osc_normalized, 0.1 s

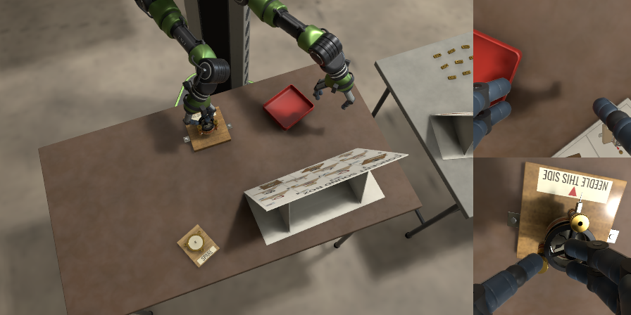R 426 103 115, 0 0 -100, -77 64 0, 19, tips 0 -17 144, 12 19 146, -12 19 146. L 246 517 139, 0 0 -100, 25 97 0, 75, tips 0 47 145, 12 -45 147, -12 -45 147. Base. Camera 1039 414 1341, -38 -12 -92, -27 96 -1

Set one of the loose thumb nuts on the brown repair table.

[0.029, -0.005, 0.000, 0.002, -0.001, -0.095, 0.76, 0.000, -0.061, 0.030, 0.000, 0.035, 0.022, 0.000, 0.035, 0.022, 0.000, 0.000, 0.000, 0.000, 0.000, 0.000, -0.19, 0.000, 0.000, 0.000, 0.000, 0.000, 0.000, 0.000, 0.000, 0.000, 0.000, 0.000, 0.000]
